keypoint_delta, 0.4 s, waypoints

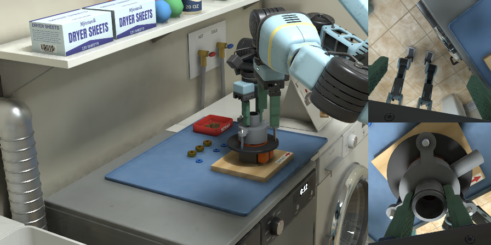R 174 639 1705, 0 100 0, 81 0 59, 39. L 174 488 1344, 0 100 0, -10 0 100, 110. Base. Camera 794, -2 35 94, 100 5 0

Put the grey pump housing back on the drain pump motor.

R500504500531501523469500477 L500500500 B500500500
